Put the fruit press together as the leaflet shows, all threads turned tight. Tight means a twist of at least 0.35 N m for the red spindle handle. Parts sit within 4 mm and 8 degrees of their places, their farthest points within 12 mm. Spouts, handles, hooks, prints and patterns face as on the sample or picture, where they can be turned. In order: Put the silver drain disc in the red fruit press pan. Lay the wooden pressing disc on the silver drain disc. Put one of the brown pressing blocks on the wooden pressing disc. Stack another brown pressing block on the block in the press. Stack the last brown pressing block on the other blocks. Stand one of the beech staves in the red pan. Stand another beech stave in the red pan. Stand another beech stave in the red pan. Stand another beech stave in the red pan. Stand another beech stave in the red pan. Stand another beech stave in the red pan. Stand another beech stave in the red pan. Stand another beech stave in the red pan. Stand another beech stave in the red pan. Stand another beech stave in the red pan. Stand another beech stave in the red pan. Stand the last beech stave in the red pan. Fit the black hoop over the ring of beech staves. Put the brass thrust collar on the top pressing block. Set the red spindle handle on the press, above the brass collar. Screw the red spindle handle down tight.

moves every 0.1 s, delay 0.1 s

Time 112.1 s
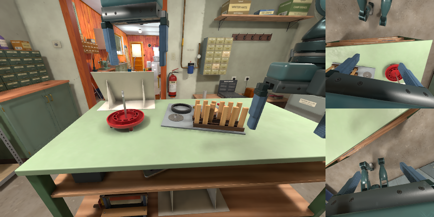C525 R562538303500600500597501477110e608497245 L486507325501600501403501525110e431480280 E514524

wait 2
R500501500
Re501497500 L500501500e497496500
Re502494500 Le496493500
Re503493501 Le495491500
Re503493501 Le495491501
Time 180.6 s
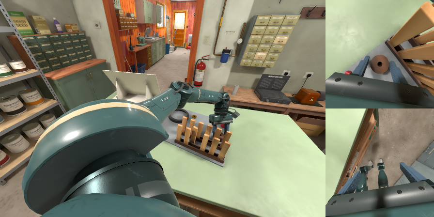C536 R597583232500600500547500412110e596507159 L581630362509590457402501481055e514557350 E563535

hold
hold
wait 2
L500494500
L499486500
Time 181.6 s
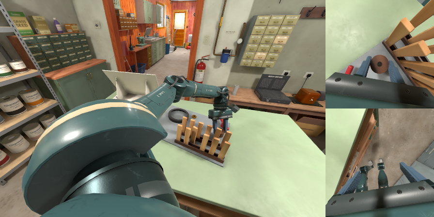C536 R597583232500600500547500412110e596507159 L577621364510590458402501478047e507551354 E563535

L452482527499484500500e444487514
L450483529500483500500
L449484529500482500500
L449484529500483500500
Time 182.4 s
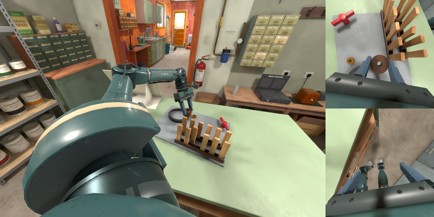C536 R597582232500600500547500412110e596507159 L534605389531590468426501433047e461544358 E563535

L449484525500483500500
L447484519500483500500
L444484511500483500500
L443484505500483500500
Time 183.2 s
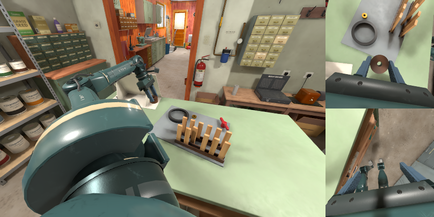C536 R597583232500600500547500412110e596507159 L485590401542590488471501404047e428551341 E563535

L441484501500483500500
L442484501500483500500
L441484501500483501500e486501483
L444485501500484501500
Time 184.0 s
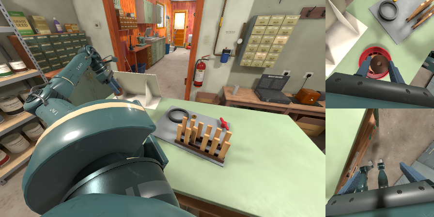C536 R597583232500600500547500412110e596507159 L436578402544589509519501402047e414552325 E563535

hold
L500501500
hold
hold
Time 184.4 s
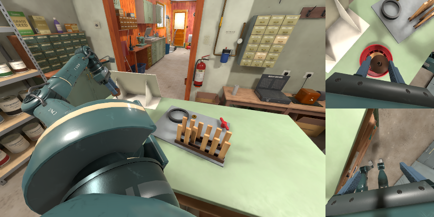C536 R597583232500600500547500412110e596507159 L434579402543590510521501402047e413552325 E563535

hold
L500502500
L500504499
L499506499
L499508499
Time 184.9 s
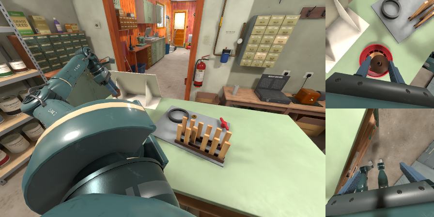C536 R597583232500600500547500412110e596507159 L434581401543590510521500402047e413552324 E563535

L500508500
L500506500
L500504500
L500503500
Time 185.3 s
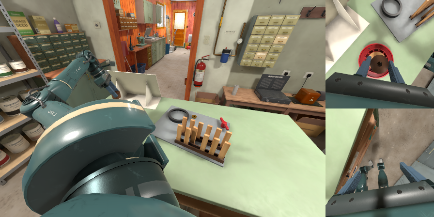C536 R597583232500600500547500412110e596507159 L434584401543590510521500402047e413553323 E563535

hold
hold
hold
L500504500
L500510500e500506498
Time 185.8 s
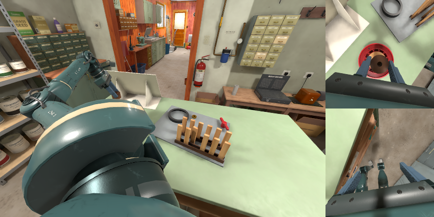C536 R597583232500600500547500412110e596507159 L434584401543590510521501402047e413554323 E563535

L500517500e500509497
L500522500e500510497
L500521500
L500516500
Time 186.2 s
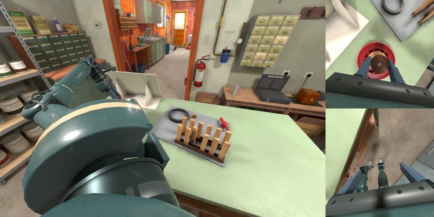C536 R597583232500600500547500412110e596507159 L434591401543590510521501402047e413557322 E563535

L500509500
L500505500
hold
hold
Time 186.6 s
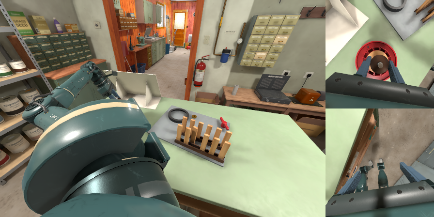C536 R597583232500600500547500412110e596507159 L434596402544589510521501402047e413558322 E563535

L500501500500500501515
hold
hold
hold
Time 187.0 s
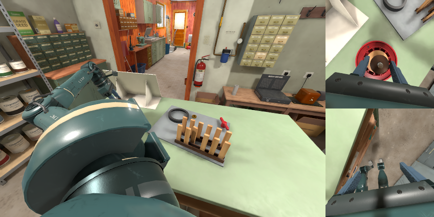C536 R597583232500600500547500412110e596507159 L434596401543590510521501402057e413558322 E563535

hold
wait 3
L496494499
L492489498500499500500
L493484498499495500500
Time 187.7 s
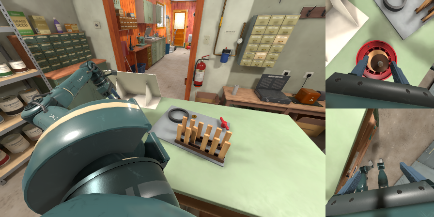C536 R597583232500600500547500412110e596507159 L433594401543590510521501402062e412558322 E563535

L499482498499489502500
L518488498499479504500e493499488
L537496496498469505467e493503486
L547502489496464505500e495501490
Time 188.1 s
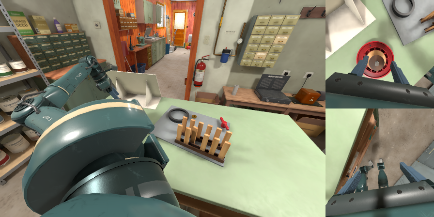C536 R597583232500600500547500412110e596507159 L437589400536592518544500410062e410556318 E563535

L549504482495462505500e497496495
L549504478495462505500e500490503
L549504475494463504500e505489513
L550505474493462502500e511492522
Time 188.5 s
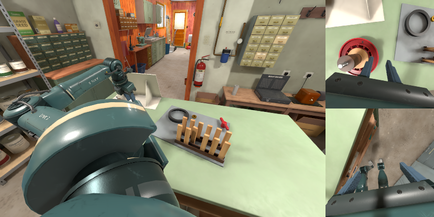C536 R597583232500600500547500412110e596507159 L459590392515595526585500448031e409554316 E563535

L551505472493460501500e517490530
L552504472493460501500e523491536
L554505470492459500500e530494540
L555504470492458498500
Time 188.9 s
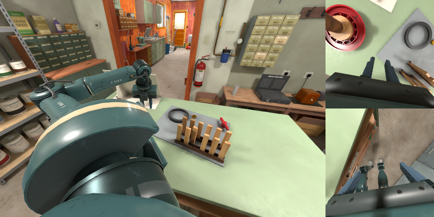C536 R597583232500600500547500412110e596507159 L479592381501598521600499497029e416550329 E563535

L555505470492458497500
L556505470493459496500
L556505470494459495500
L550506474495464495500
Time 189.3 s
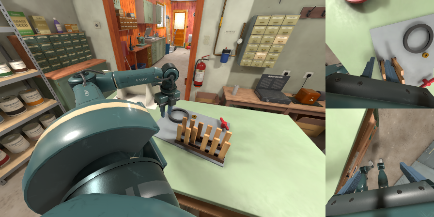C536 R597583232500600500547500412110e596507159 L507595366497600506577499563029e433546346 E563535

L537509481496473496500
L524510488498482497500
L510509495499491498500
L502506499
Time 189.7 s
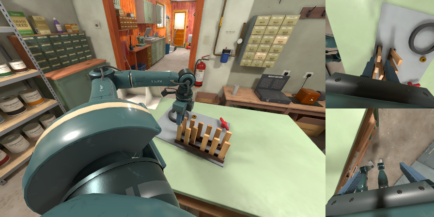C536 R597583232500600500547500412110e596507159 L522599358500600500550500586029e446545353 E563535

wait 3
L500500500
hold
hold
L500502500500500500489
L500505499
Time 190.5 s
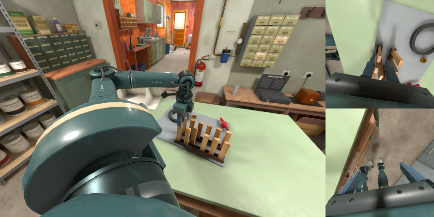C536 R597583232500600500547500412110e596507159 L522600358501600500549500587029e446545353 E563535

L500510499
L500515499
L500517499
L500516499
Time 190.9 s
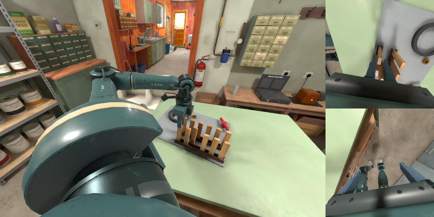C536 R597583232500600500547500412110e596507159 L522604358501600500549500587018e447545353 E563535

L500512500
L500508500
hold
hold
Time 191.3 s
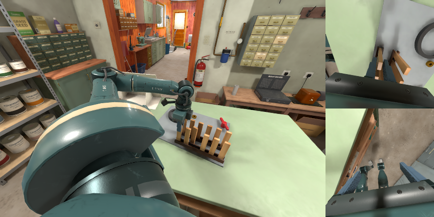C536 R597583232500600500547500412110e596507159 L522610357501600500549500587018e447545353 E563535

L500500500500499500481
hold
hold
hold
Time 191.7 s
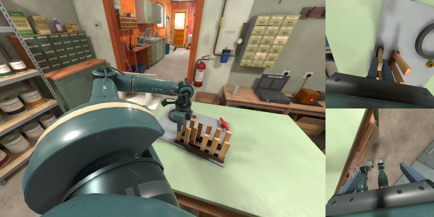C536 R597583232500600500547500412110e596507159 L522610357501600500548500588011e447545354 E563535

hold
hold
L500494500
L500488500
L499479500500501500500
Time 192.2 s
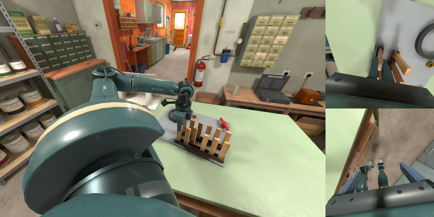C536 R597583232500600500547500412110e596507159 L522609357501600500548500588011e447545353 E563535

L496472501500502500500
L485471504500504500500
L472475507500508500500
L458480510500513500500e465508478
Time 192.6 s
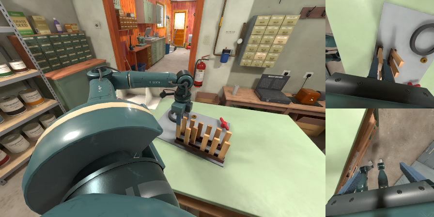C536 R597583232500600500547500412110e595507159 L519598358501600500551500586011e443545352 E563535

L447485512500516500500e460511472
L443487513500517500500e459513467
L442488513500517501500e463509466
L442489513499517501500e466497465
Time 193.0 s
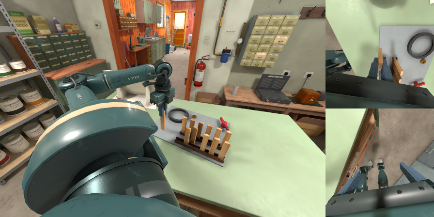C536 R598583232500600500547500412110e596507159 L497590363502600500570498572011e426549340 E563535

L442488514500517501500e469482464
Re500498501 L443490516500518500500e474476465
L443494518500518500500e480479468
L445499522501518501500
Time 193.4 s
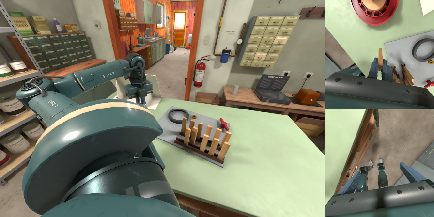C536 R598584232500600500547500412110e596507160 L471586370501600500586499551011e412544324 E563535

L445503525501518501500
L446506526500518500500
L446507526500518500500e497503494
L445508527501518501500e500505501
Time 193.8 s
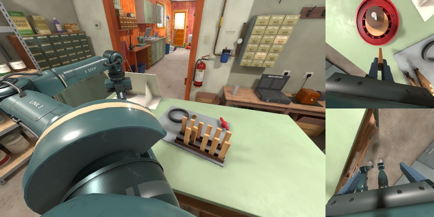C536 R597583232500600500547500412110e595507159 L447586380501600500596499526011e408540316 E563535

L447508527501517501500e503502507
L454509528500516500500e507501514
L464510528500513500500e510503519
L480511526501508501500
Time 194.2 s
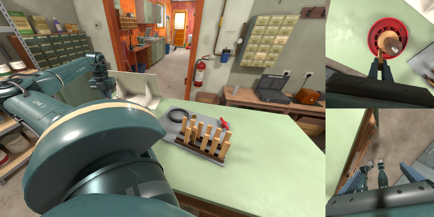C536 R597582232500600500547500412110e596507159 L423589392501600500600499501011e409541318 E563535

L493512523501505501500
L500510516
L502507508
hold
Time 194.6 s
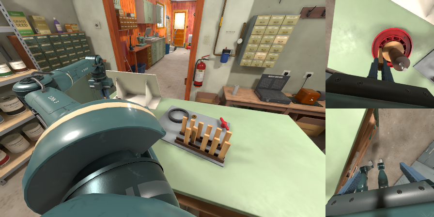C536 R597583232500600500547500412110e595507159 L417594401501600501600499492011e414542326 E563535

hold
hold
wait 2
L500503500
L500506500
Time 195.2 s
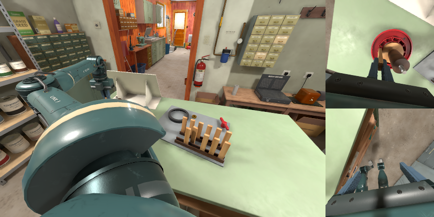C536 R597583232500600500547500412110e596507159 L418595402501600501600499492011e414543326 E563535

L500509499
L501510499
L500511500
L500511500
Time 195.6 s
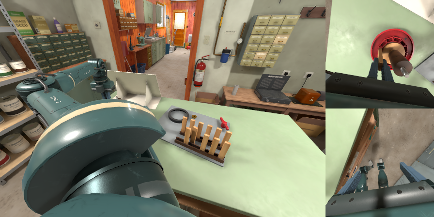C536 R597583232500600500547500412110e596507159 L418599402501600501600499492011e414544326 E563535

L500510500
L500506500
L500503500
hold
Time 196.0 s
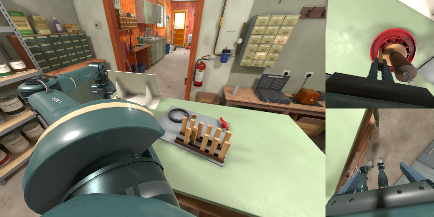C536 R597583232500600500547500412110e596507159 L418603402501600501600499492011e414544326 E563535

hold
L500500500500500500511
hold
hold
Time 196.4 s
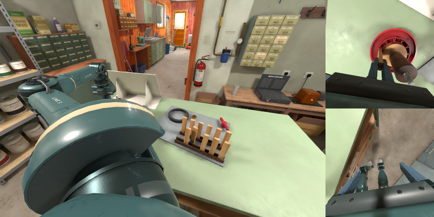C536 R597583232500600500547500412110e596507159 L418603402501600501600499492016e414545326 E563535

hold
hold
hold
hold
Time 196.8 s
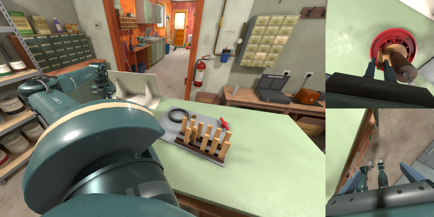C536 R597583232500600500547500412110e596507159 L418603402501600501600499492022e414545326 E563535

hold
hold
L500495500
L501488500
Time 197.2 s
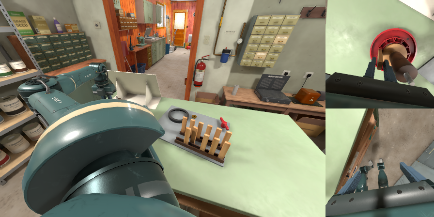C536 R597583232500600500547500412110e596507159 L418603402501600501600499492022e414545326 E563535

L503478499500498500500e499497498
L507470498500496500500
L518468496500493500500
L530470492500490500500
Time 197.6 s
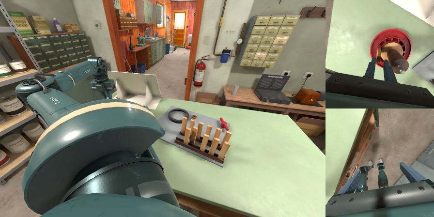C536 R598583232500600500547500412110e596507160 L419594402501600501600499495022e414543326 E563535

L542478489500487500500
L551489487499485500508e502501503
L556497486499485500500
L558499486500485500500
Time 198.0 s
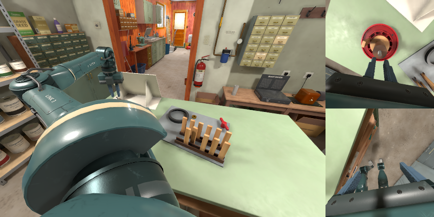C536 R597583232500600500547500412110e596507160 L437584397501600501599499514026e414540326 E563535

L557500485500485500500
L558500485500485499500e512503516
L558500485500485499500
L558501485499485499500
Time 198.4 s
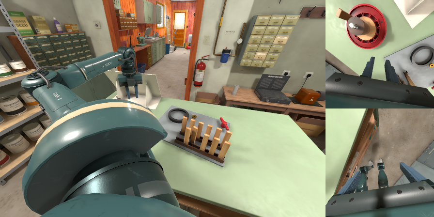C536 R597583232500600500547500412110e595507160 L463584390500600501593499536030e417541331 E563535

L558501485499485500500
L559500485500485500500
L558500485500485499500
L557501485500485499500
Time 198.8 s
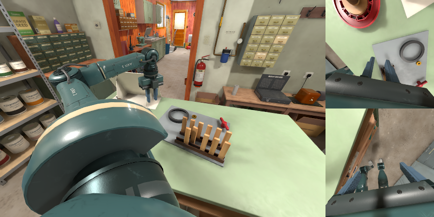C536 R597583232500600500547500412110e595507159 L489584383500600501583499556030e428541341 E563535

L557503485500485500500
L555507486499485500500
L549516488500485499500
L543525489500486499500
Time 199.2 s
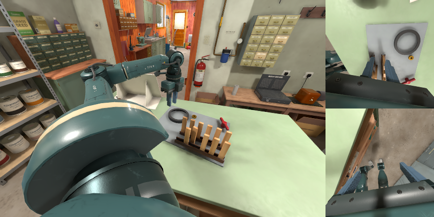C536 R597583232500600500547500412110e595507159 L514585377500600500568500573030e444543352 E563535

L532528491500489500500
L521526495500492500500
L510519497
L503510499
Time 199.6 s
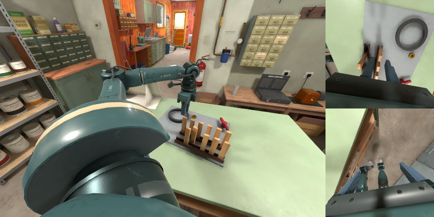C536 R597583232500600500547500412110e595507159 L529597373500600500554500584030e456547357 E563535

L500504500
hold
hold
hold
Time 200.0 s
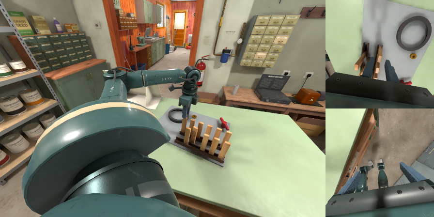C536 R597583232500600500547500412110e595507159 L530600373501600500553500585030e456547357 E563535

hold
L500502500500499500489
L500505500500497500500
L500510500500496500500
L500514500500497500500
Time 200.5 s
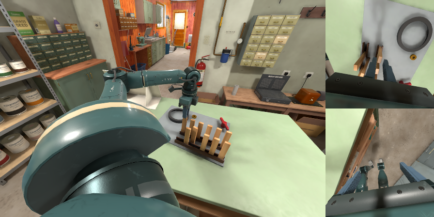C536 R597583232500600500547500412110e596507159 L530601373501600500551500586019e456547357 E563535

L500516500500498500500
L500516500
L499513500
L500508500
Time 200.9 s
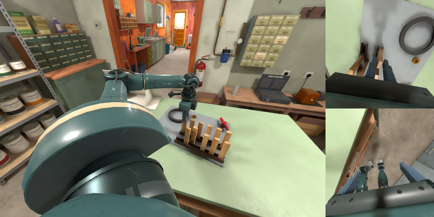C536 R597583232500600500547500412110e596507159 L530608373501600500549500587019e456548357 E563535

hold
L500501500
L500500500500500500481
hold
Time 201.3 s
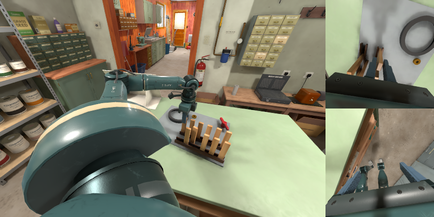C536 R597583232500600500547500412110e596507159 L530610373501600500549500587019e456549357 E563535

hold
L500500500
hold
hold
L500494500
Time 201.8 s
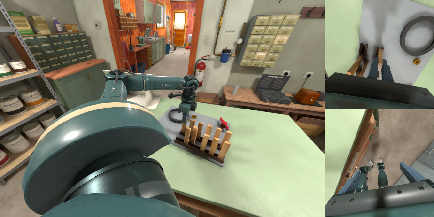C536 R597583232500600500547500412110e596507159 L530610373501600500549500587011e456549357 E563535

L500487500
L499478500
L495472502500502500500
L484473508500507500500
